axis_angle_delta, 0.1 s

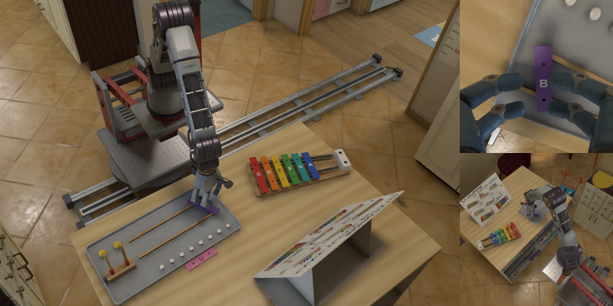R 811 -121 60, 0 0 -100, 48 -87 -1, 26, tips 18 -21 130, 18 21 130, -18 21 130, -18 -21 131. Base. Camera 1509 -539 1204, -54 39 -75, 56 83 2

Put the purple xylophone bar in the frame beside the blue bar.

position: -0.4 -1.6 -0.6; rotation: -0.32 -0.63 0.71 0.7; gripper: 2.6; thumb: 0.0 0.0 0.0; index: 0.0 0.0 0.0; middle: 0.0 0.0 0.0; ring: 0.0 0.0 0.0
base: 0.0 0.0 0.0
